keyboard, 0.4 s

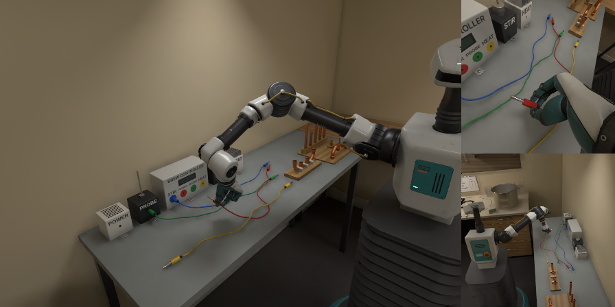R -60 578 878, -38 92 4, 59 21 78, 8, tips 14 32 124, 24 55 126, 6 54 125, -10 43 55, -22 42 51. Base. Camera 661, -2 40 92, 100 4 0

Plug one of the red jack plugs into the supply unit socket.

> d2 r1 w1 x8 B 16 -5 0.0
